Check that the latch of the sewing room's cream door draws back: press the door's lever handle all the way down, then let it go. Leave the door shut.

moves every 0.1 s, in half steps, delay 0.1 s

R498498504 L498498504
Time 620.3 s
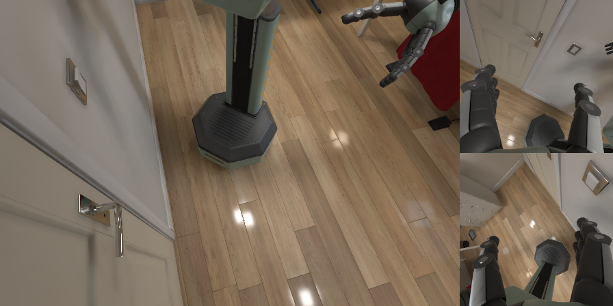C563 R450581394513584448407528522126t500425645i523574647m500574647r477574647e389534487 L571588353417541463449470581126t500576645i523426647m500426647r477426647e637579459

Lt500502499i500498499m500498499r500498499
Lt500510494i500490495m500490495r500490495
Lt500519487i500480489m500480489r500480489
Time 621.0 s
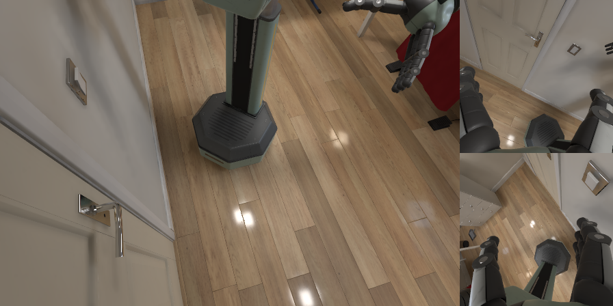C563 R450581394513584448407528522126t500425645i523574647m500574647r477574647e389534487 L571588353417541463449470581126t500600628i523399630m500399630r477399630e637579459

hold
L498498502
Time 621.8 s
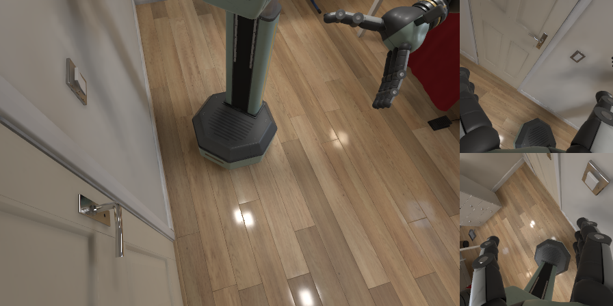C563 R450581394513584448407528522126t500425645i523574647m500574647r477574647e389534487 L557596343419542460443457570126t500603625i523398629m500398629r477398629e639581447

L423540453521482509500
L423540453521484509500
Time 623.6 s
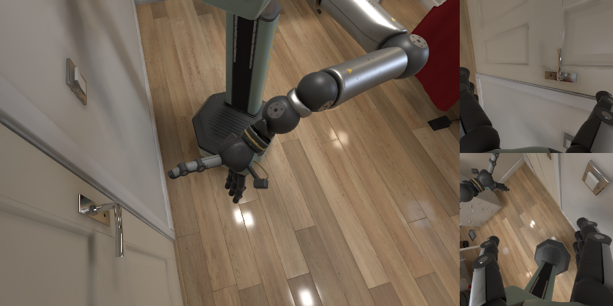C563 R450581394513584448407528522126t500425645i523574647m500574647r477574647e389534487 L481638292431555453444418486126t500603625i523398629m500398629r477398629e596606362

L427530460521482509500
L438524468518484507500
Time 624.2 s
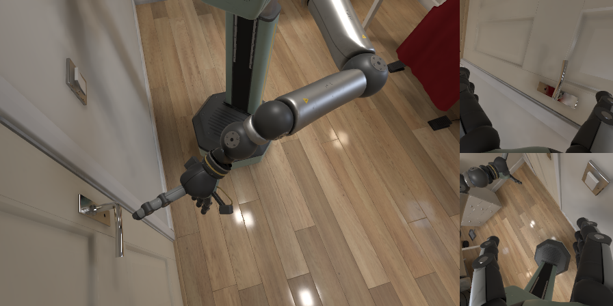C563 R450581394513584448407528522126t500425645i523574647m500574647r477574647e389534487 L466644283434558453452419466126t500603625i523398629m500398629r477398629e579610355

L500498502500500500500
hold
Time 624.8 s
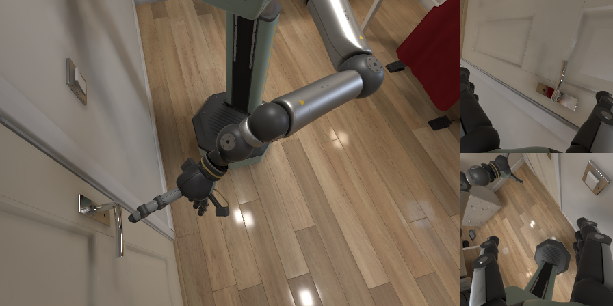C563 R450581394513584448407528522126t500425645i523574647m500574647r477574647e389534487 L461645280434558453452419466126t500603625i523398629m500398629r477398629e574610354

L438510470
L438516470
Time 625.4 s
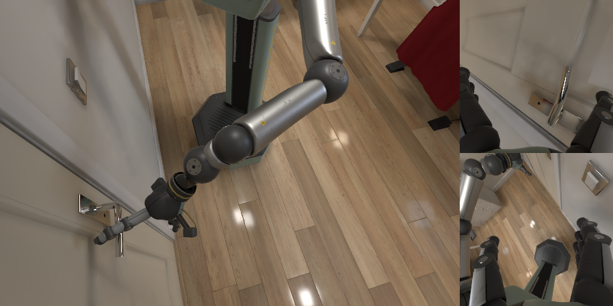C563 R450581395513584448407528522126t500425645i523574647m500574647r477574647e389534487 L447653273434559453452419466126t500603625i523398629m500398629r477398629e555612352

L498534500
L500532502
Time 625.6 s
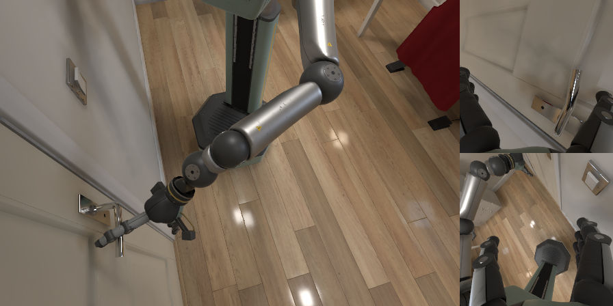C563 R450581395513584448407528522126t500425645i523574647m500574647r477574647e389534487 L447657272434559453452419466126t500603625i523398629m500398629r477398629e555614353

R500498502 L500530500
L502530500
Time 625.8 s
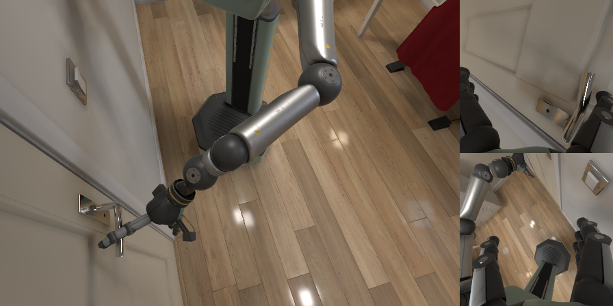C563 R450581394513584448407528522126t500425645i523574647m500574647r477574647e389534487 L447660272434559453452419466126t500603625i523398629m500398629r477398629e554615353

L500534500
L500542504
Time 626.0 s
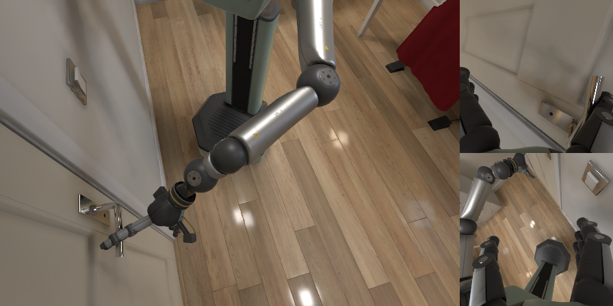C563 R450581395513584448407528522126t500425645i523574647m500574647r477574647e389534487 L446663272433558453453418467126t500604624i523398629m500398629r477398629e554617353

L498550508t500498501
L497552512
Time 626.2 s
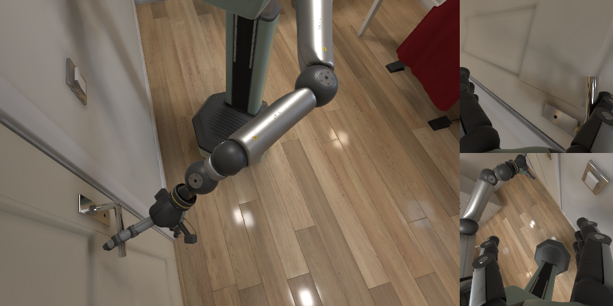C563 R450581395513584448407528522126t500425645i523574647m500574647r477574647e389534487 L446667272433557453453418466126t500603624i523398629m500398629r477398629e553619354

L495552518
L493548522
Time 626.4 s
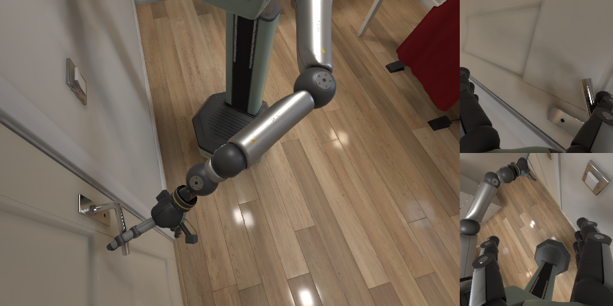C563 R450581395513584448407528522126t500425645i523574647m500574647r477574647e389534487 L446671273433557453454418466126t500602625i523398629m500398629r477398629e553621354

L494544526
L494538526
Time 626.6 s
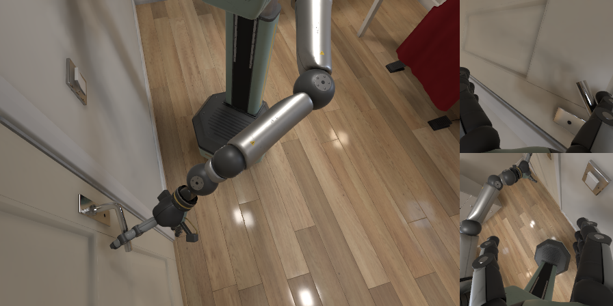C563 R450581394513584448407528522126t500425645i523574647m500574647r477574647e389534487 L446674274433557453454418466126t500602625i523398629m500398629r477398629e554623355

L491532525
Lt500500501
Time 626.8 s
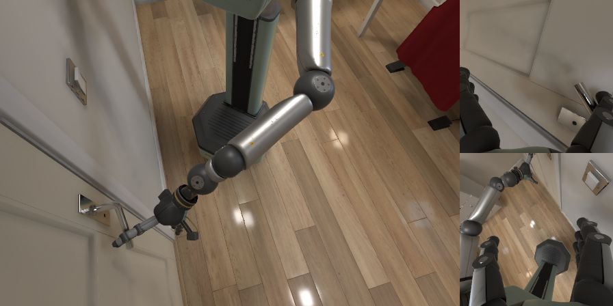C563 R450581394513584448407528522126t500425645i523574647m500574647r477574647e389534487 L446675275433557452455418465126t500602625i523398629m500398629r477398629e554623355

L493524520
R498500502
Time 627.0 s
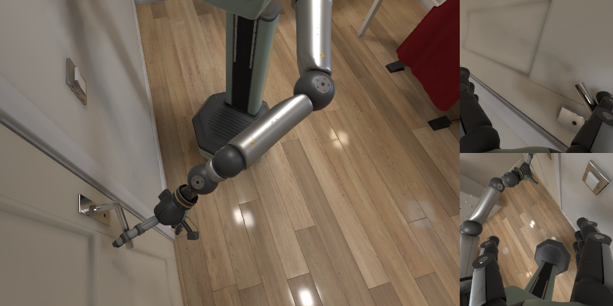C563 R450581394513584448407528522126t500425645i523574647m500574647r477574647e389534487 L446675275433557453456418464126t500604624i523398629m500398629r477398629e554624355

hold
L493522516t500498502
L495516512t500497502
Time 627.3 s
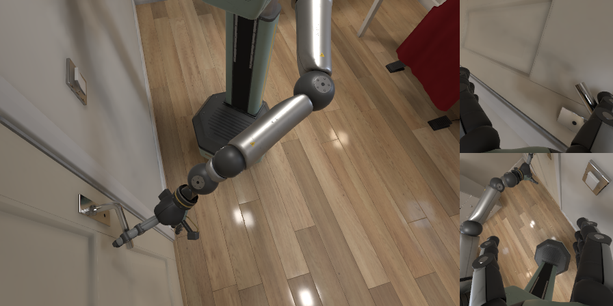C563 R450581394513584448407528522126t500425645i523574647m500574647r477574647e389534487 L446675275432557453456418464126t500604624i523398629m500398629r477398629e554624355

L496506506
L498492498t500497502
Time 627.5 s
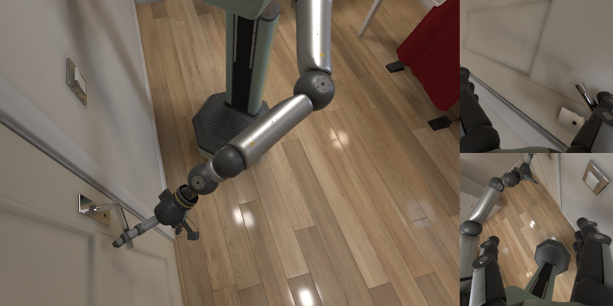C563 R450581394513584448407528522126t500425645i523574647m500574647r477574647e389534487 L446675275433557453455418465126t500603624i523398629m500398629r477398629e554623355

L500476492t500498502
L500468492
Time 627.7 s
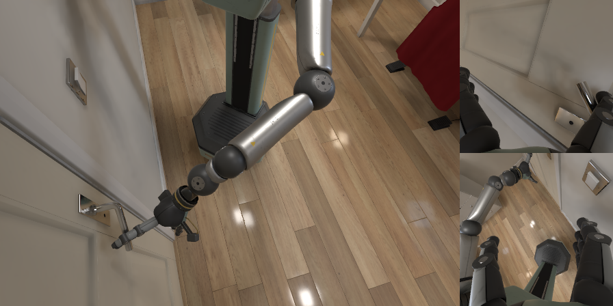C563 R450581394513584448407528522126t500425645i523574647m500574647r477574647e389534487 L446672273433557453455418465126t500602625i523398629m500398629r477398629e554621355

R498498504 L500464494
L500462500
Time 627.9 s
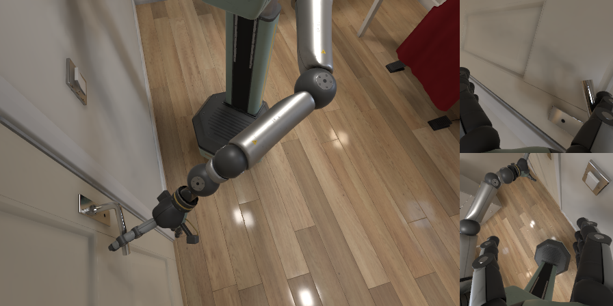C563 R450581394513584448407528522126t500425645i523574647m500574647r477574647e390534487 L447667272433557453454418466126t500603624i523398629m500398629r477398629e554619354

L498460504
L498466506
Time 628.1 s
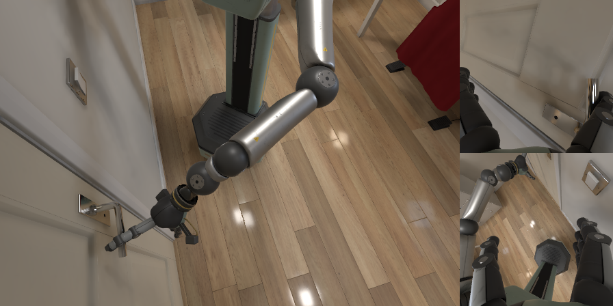C563 R450581395513584448407528522126t500425645i523574647m500574647r477574647e389534487 L447663272433557453454418466126t500603624i523398629m500398629r477398629e554617353

L498474508
L498472508
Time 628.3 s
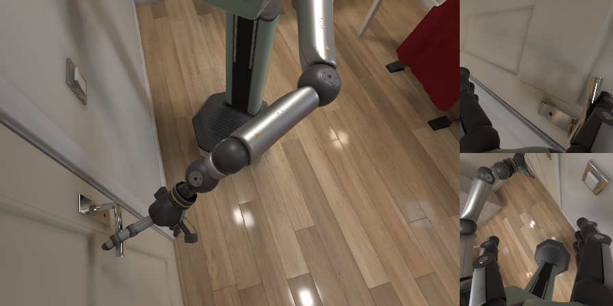C563 R450581394513584448407528522126t500425645i523574647m500574647r477574647e389534487 L447661272433558453453419466126t500602625i523398629m500398629r477398629e554616353

L504466506
L515460509t500501499
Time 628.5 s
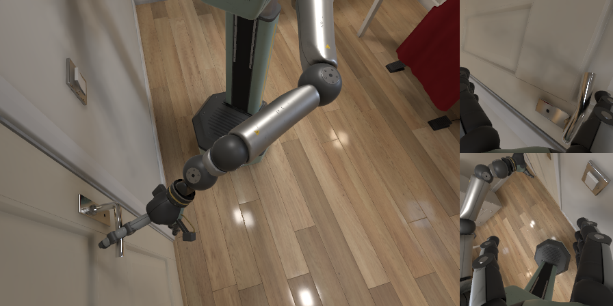C563 R449581394513584448407528522126t500425645i523574647m500574647r477574647e389534487 L447657273434559453452419466126t500601626i523398629m500398629r477398629e555614353

L525452513
L543452521
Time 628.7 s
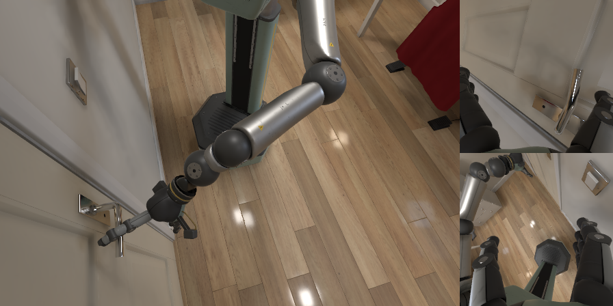C563 R450581395513584448407528522126t500425645i523574647m500574647r477574647e389534487 L449652274434558453452419466126t500602626i523398629m500398629r477398629e558612352

L560458530
L574464536
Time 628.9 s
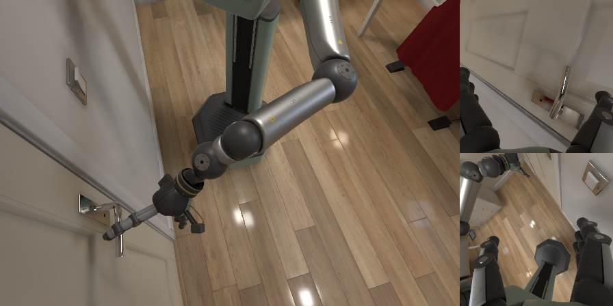C563 R450581395513584448407528522126t500425645i523574647m500574647r477574647e389534487 L456648277434559453452419466126t500602625i523398629m500398629r477398629e566611353

L583470541
L583476541
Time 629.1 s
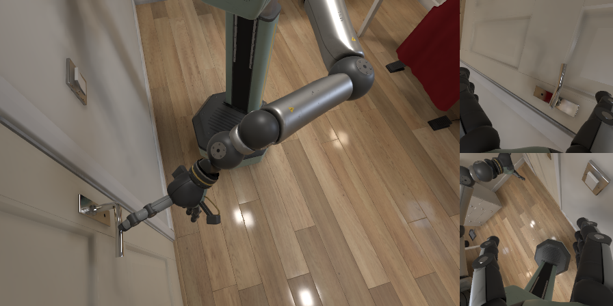C563 R450581395513584448407528522126t500425645i523574647m500574647r477574647e389534487 L465644281434559453452419466126t500602625i523398629m500398629r477398629e576610355

R500500502 L581478539
L564486534
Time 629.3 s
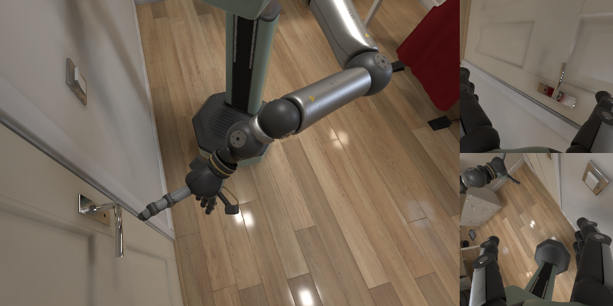C563 R450581395513584448407528522126t500425645i523574647m500574647r477574647e389534487 L474642285434559453452419466126t500602625i523398629m500398629r477398629e585609358

L550490527
L527494514
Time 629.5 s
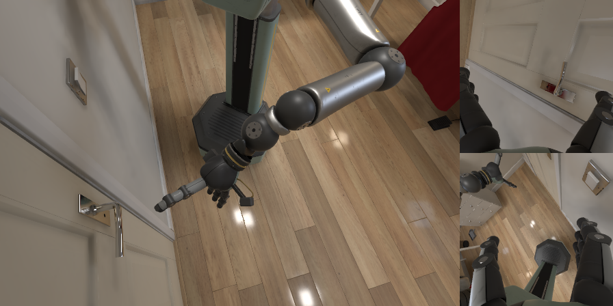C563 R450581395513584448407528522126t500425645i523574647m500574647r477574647e389534487 L480641288434559453452419466126t500602625i523398629m500398629r477398629e591608360

hold
hold
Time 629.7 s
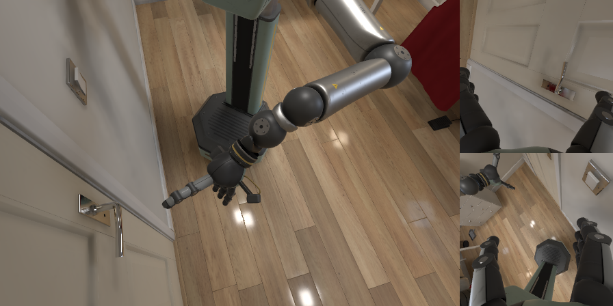C563 R450581394513584448407528522126t500425645i523574647m500574647r477574647e389534487 L481641288434559453452419466126t500602625i523398629m500398629r477398629e592608361

hold
hold
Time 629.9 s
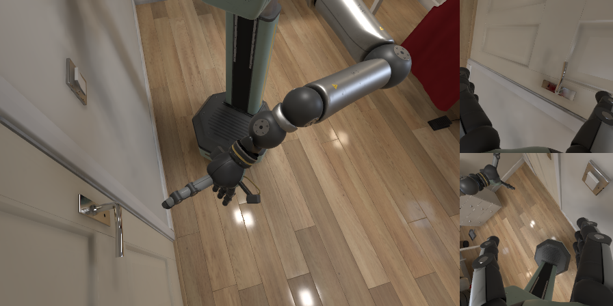C563 R450581394513584448407528522126t500425645i523574647m500574647r477574647e389534487 L481641288434559453452419466126t500602625i523398629m500398629r477398629e592608360

R500498504
L500496506
L500494506
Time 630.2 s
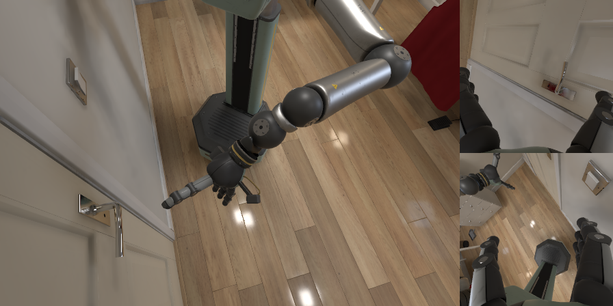C563 R450581394513584448407528522126t500425645i523574647m500574647r477574647e389534487 L481641288434559453452419466126t500602625i523398629m500398629r477398629e592608361

hold
hold
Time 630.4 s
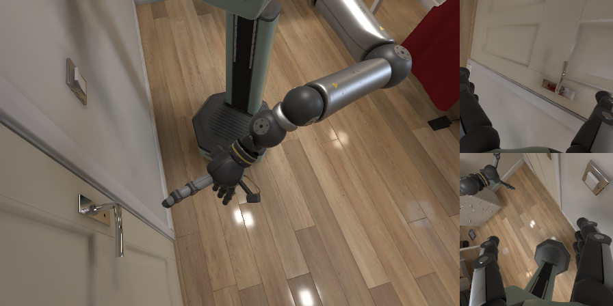C563 R450581394513584448407528522126t500425645i523574647m500574647r477574647e389534487 L481641289434559453452419466126t500602625i523398629m500398629r477398629e593608361

hold
hold
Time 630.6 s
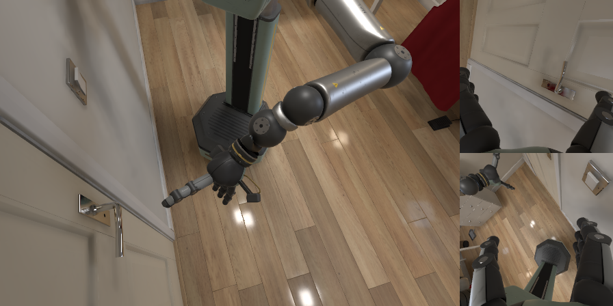C563 R450581394513584448407528522126t500425645i523574647m500574647r477574647e389534487 L481641289434559453452419466126t500602625i523398629m500398629r477398629e593608361

hold
hold
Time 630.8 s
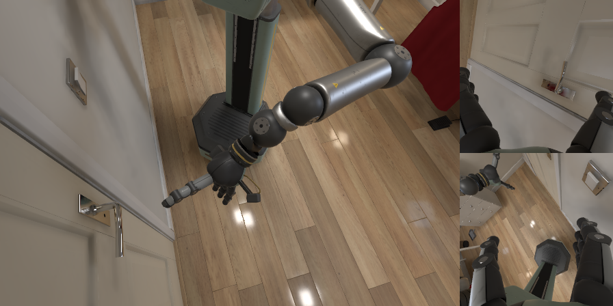C563 R450581394513584448407528522126t500425645i523574647m500574647r477574647e389534487 L481641289434559453452419466126t500602625i523398629m500398629r477398629e593608361

hold
hold
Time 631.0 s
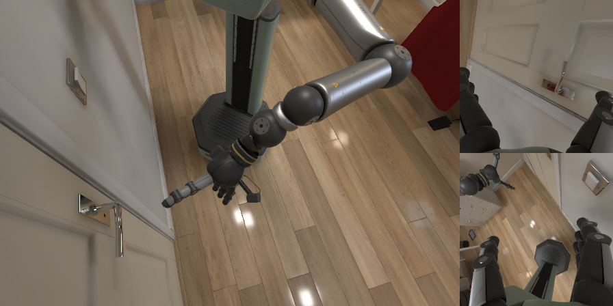C563 R450581394513584448407528522126t500425645i523574647m500574647r477574647e389534487 L481641289434559453452419466126t500602625i523398629m500398629r477398629e592608361

hold
hold
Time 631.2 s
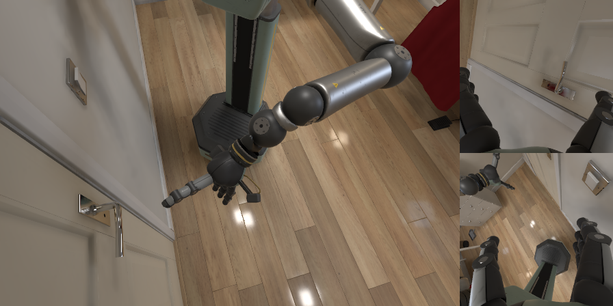C563 R450581394513584448407528522126t500425645i523574647m500574647r477574647e389534487 L481641289434559453452419466126t500602625i523398629m500398629r477398629e592608361

done
